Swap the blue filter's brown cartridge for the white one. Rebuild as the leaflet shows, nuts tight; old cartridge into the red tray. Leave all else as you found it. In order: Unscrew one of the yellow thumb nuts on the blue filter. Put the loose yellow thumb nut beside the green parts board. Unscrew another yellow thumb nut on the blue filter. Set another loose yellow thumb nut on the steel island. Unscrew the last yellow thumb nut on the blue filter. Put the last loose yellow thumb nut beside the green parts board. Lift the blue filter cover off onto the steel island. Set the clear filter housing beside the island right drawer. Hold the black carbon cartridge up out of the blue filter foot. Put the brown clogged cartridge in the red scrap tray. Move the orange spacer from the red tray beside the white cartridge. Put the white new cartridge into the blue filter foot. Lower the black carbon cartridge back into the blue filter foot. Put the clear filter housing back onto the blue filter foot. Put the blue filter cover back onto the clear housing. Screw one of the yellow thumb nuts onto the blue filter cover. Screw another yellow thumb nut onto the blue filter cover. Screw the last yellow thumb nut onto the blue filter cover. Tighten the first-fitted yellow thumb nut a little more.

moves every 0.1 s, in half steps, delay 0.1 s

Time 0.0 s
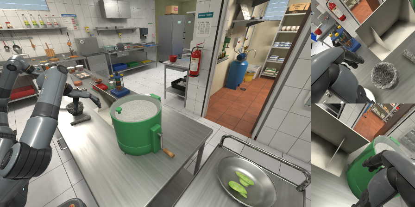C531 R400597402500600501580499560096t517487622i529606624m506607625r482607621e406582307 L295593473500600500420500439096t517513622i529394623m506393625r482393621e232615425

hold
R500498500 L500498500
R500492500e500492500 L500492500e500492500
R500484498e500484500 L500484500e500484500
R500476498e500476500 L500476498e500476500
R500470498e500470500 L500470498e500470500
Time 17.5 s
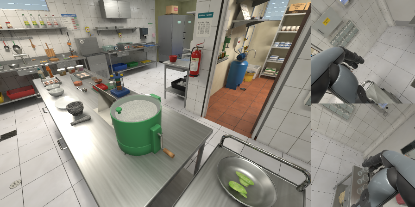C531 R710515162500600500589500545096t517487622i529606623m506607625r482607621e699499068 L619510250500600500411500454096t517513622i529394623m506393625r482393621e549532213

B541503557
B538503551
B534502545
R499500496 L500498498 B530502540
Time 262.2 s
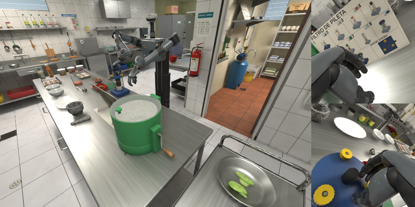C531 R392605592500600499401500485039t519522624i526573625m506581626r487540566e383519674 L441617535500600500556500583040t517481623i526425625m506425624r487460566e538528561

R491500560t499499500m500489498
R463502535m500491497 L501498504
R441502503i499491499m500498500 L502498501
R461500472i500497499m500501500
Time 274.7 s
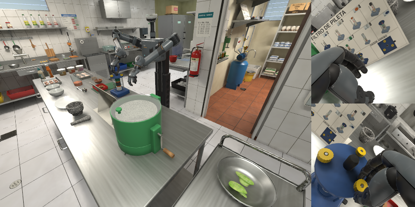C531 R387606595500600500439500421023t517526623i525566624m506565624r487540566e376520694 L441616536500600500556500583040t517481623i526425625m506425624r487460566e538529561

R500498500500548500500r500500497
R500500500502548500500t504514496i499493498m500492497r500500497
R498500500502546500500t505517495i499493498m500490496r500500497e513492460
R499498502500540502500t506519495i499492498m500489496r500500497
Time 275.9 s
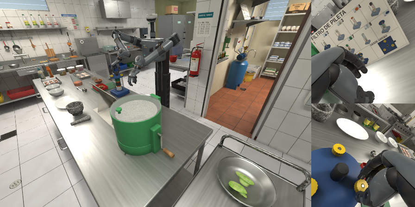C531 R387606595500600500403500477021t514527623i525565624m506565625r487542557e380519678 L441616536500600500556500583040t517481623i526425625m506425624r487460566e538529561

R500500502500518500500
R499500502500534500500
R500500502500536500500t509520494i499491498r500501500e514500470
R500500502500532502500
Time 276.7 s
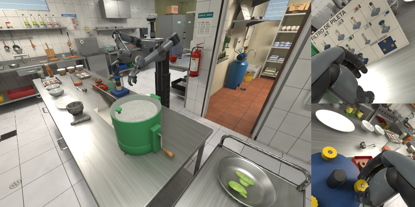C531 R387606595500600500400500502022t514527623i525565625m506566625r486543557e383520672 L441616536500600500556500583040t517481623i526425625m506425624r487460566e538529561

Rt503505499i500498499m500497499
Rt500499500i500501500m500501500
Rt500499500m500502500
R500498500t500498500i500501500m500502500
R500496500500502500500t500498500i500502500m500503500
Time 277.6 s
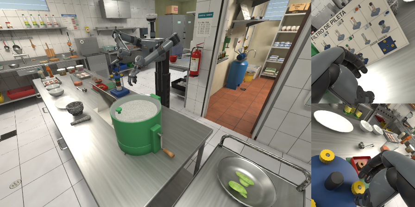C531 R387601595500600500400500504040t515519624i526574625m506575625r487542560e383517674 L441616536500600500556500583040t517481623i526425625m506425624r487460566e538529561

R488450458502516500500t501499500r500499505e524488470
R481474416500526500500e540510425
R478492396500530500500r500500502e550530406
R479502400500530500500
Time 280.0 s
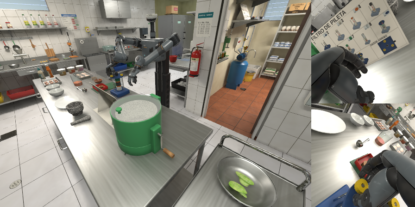C531 R381606571500600500406500533036t517520623i526573625m506573624r487540567e397532650 L441616536500600500556500583040t517481623i526425625m506425624r487460566e538529561

R509498539
R490500537
R469500524
R471500490
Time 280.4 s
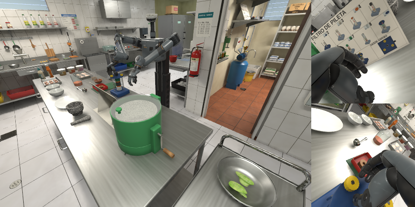C531 R380606577500600500406500533036t517520623i526573625m506573624r487540567e393528654 L441616536500600500556500583040t517481623i526425625m506425624r487460566e538529561

R482502457
R483502444
R477500444t507505501
R495502460t509511500
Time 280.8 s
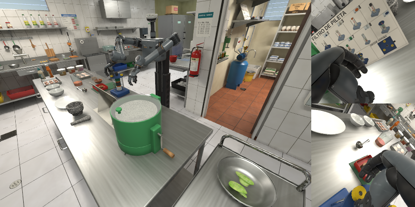C531 R377606570500600500405500532045t512512623i526573625m506573624r487540567e396533650 L442616537499600500556501583040t517481623i526425625m506425624r487460566e538529561

R525504484t505509500
R530500516t501502500e499482504
R523496538t499499500
R511496530
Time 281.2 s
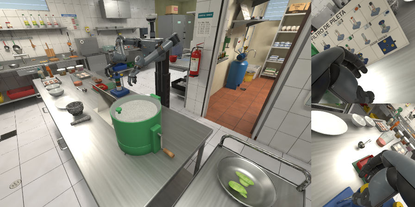C531 R380606568500600500406500533035t518522624i526573625m506573624r487540567e399534647 L441616536500600500556500583040t517481623i526425625m506425624r487460566e538529561

Rt499499500
R500502498
hold
R500500500500498500500
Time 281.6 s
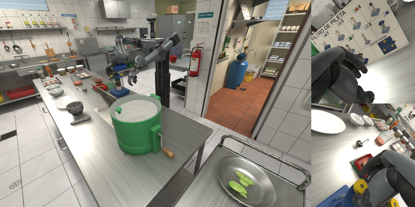C531 R381606571500600500406500533036t517521624i526573625m506573624r487540567e397531650 L441616536500600500556500583040t517481623i526425625m506425624r487460566e538529561

R500498502500486500500
R500498502500470500500
R500498500500448498500
R500500500500428498500e460472550
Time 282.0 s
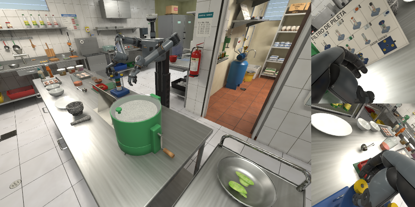C531 R381606570500600500401500517036t517521624i526573625m506573624r487540567e395530652 L441616536500600500556500583040t517481623i526425625m506425624r487460566e538529561

R498500500498414499500
R500500502498406499500e453478570
R500498502498402499500
R500498502498402500500e460494569
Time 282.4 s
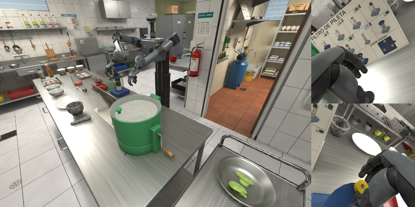C531 R381606570500600500412500453036t517521624i526573625m506573624r487540567e386525664 L441616536500600500556500583040t517481623i526425625m506425624r487460566e538529561

R500500502498412500500
R500500500500428498500
R498500499500458498500
hold
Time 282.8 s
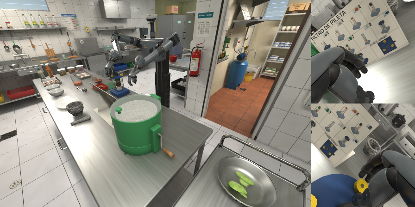C531 R381606571500600501453500412036t517521624i526573625m506573624r487540567e379525676 L441616536500600500556500583040t517481623i526425625m506425624r487460566e538529561

hold
R502498500
hold
hold
Rt500505500i500495500m500495500
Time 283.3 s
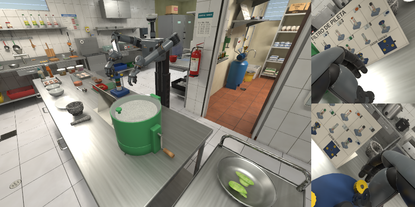C531 R381606570500600500455500411036t517521624i526573625m506573624r487540567e379525677 L441616536500600500556500583040t517481623i526425625m506425624r487460566e538529561

R500502502
Rt500505500i500495500m500495500
Rt500504500i500495500m500495500
Rt500499500i500495500m500495500
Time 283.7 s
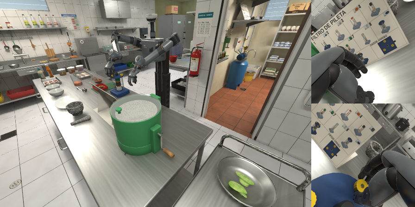C531 R381606571500600500455500411026t517525624i525568625m506567625r487540567e379525677 L441616536500600500556500583040t517481623i526425625m506425624r487460566e538529561

Ri500495500m500498500
R500500500500510500500t500505499i500498499m500498499r500500499
R500500500500522500500t501515497i500496499m500495498r500500497e506496490
R500500502500536500500t502522494i499493498m500492497
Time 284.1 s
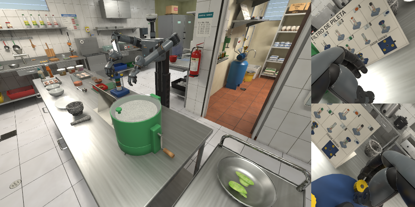C531 R381606570500600500451500413024t517525624i525565625m506565625r487540566e379525676 L441616536500600500556500583040t517481623i526425625m506425624r487460566e538529561

R500498500500548500500t502522493i499491497m500491496r500500497
R500500498500556500500t502521494i499489497m500489496r500500497e519496465
R500500498500556502500r500500497
R500498500502550501500t504521494r500500497
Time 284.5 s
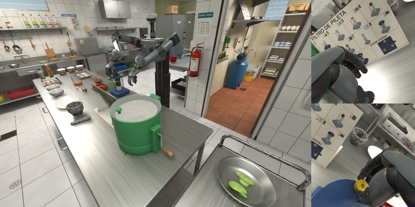C531 R381606570501600499423500437021t515527623i525564625m506565624r487540562e381524671 L441616536500600500556500583040t517481623i526425625m506425624r487460566e538529561

R500498500502544500500r500500497
R499500502500538500500
R500500502500532502500r500501498
R500500502502528501500
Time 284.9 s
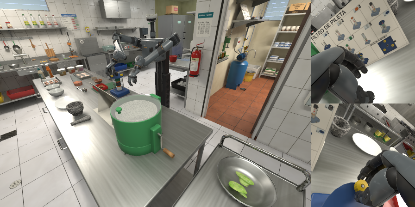C531 R381606570500600499407500464021t515527623i525564625m506565625r487540559e385525665 L441616536500600500556500583040t517481623i526425625m506425624r487460566e538529561

R500500502502524500500e516500480
R500500502500514500500t506521494r500501499
hold
hold
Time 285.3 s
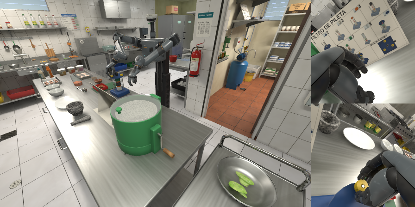C531 R381606570500600500403500477021t515527623i525564625m506565625r487542557e388526661 L441616536500600500556500583040t517481623i526425625m506425624r487460566e538529561

hold
R500500502500518500500
R500500502500534500500
R500500502500536500500
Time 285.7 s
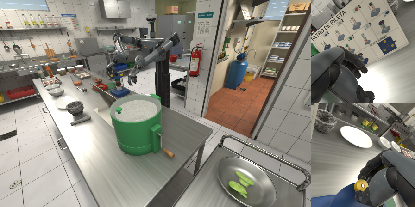C531 R381606570500600500401500485021t516527623i525565625m506565625r487542557e389526660 L441616536500600500556500583040t517481623i526425625m506425624r487460566e538529561

R500500502502530500500
R500500502502518500500
R500500502500508500500t507521494r500501499
hold
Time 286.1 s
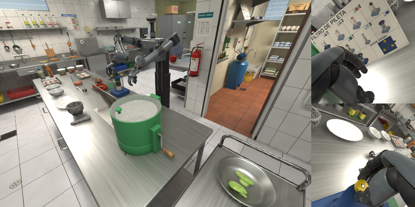C531 R381606570500600500400500503021t515527623i525564625m506565625r487542557e392528655 L441616536500600500556500583040t517481623i526425625m506425624r487460566e538529561

hold
R500500502500518500500
R500500502500532500500e521506477
R500500502500536500500
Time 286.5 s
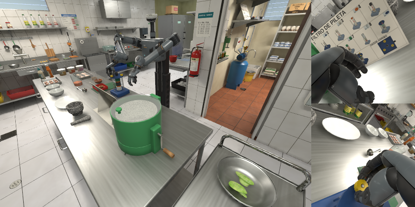C531 R381606570500600500401500511021t516527623i525564625m506565625r486543556e392529655 L441616536500600500556500583040t517481623i526425625m506425624r487460566e538529561

R502500501500532500500
R502500501500520500500t508522494
hold
hold
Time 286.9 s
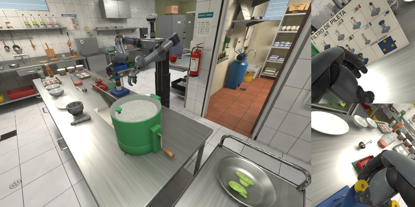C531 R381606570500600500404500528021t514527624i525564625m506566625r486543556e396531650 L441616536500600500556500583040t517481623i526425625m506425624r487460566e538529561

Rt510522493
Rt508517496i499492498m500491497
R500498502t503506499i500497499m500497499
Rt499499500i500501500m500501500
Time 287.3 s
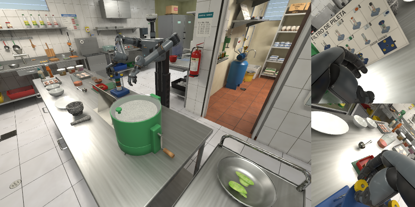C531 R381606570500600500404500528023t515526624i525565625m506566625r486543556e396531650 L441616536500600500556500583040t517481623i526425625m506425624r487460566e538529561

R500498502t499499500i500501500m500501500
Rt500498500i500502500m500502500
Rt500498500i500502500m500502500
R500496502t501495500i501506500m500505500r500499502
R500484500t502493500i501510500m500507500r500499505
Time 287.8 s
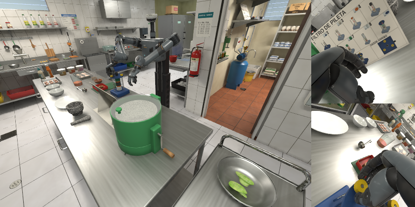C531 R381606571500600500404500529030t514523624i526569625m506570625r486543557e396531650 L441616536500600500556500583040t517481623i526425625m506425624r487460566e538529561

R500468500t502495500i501507500r500497506
R499454502i500503500r500498506
R493448512500496500500r500499505
R473460541500484500500t501500500
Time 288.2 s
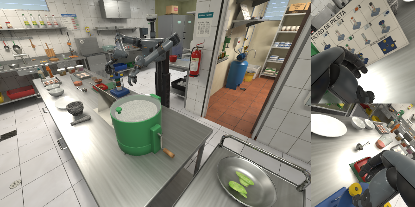C531 R381598571500600499404500529041t516518624i526576625m506575625r487540564e396528652 L441616536500600500556500583040t517481623i526425625m506425624r487460566e538529561

R454482574500470500500r500500502e442454587
R442494596500464500500e437458609
R439498600500462498500r500500501e440470623
R441502598501460498500e449484627
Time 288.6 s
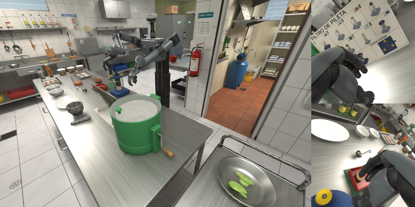C531 R370594587500600499400500507041t517518624i526576625m506575625r487540566e385519669 L441616536500600500556500583040t517481623i526425625m506425624r487460566e538529561

R442508597502460500500e460494630
R444520593500460500500e472506628
R445534589500460500500e481516623
R448552586500460500500e488526609
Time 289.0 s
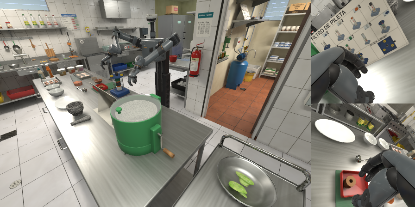C531 R356599610500600500404500472041t517518624i526576625m506575625r487540567e375519703 L441616536500600500556500583040t517481623i526425625m506425624r487460566e538529561

R451564581500460498500
R457566572500464498500
R463558560500470500500
R473542543498478500500
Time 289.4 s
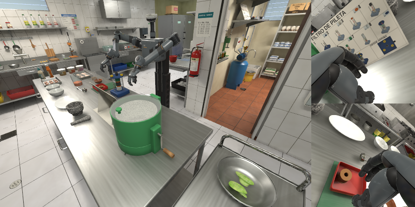C531 R347611624500600500414500449041t517518624i526575625m506575625r487540567e375524718 L441616536500600500556500583040t517481623i526425625m506425624r487460566e538529561

R482528529498484500500
R491514514
hold
hold
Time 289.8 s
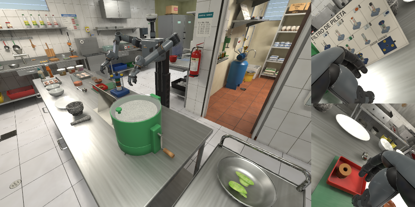C531 R344616630500600500419500441041t517518624i526575625m506575625r487540567e375527725 L441616536500600500556500583040t517481623i526425625m506425624r487460566e538529561

hold
hold
hold
hold
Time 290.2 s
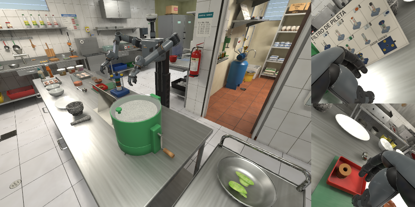C531 R344616630500600500419500441041t517518624i526575625m506575625r487540567e375527725 L441616536500600500556500583040t517481623i526425625m506425624r487460566e538529561

hold
hold
hold
hold
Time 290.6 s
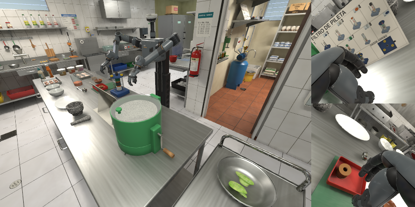C531 R344616630500600500419500441041t517518624i526575625m506575625r487540567e375527725 L441616536500600500556500583040t517481623i526425625m506425624r487460566e538529561

done
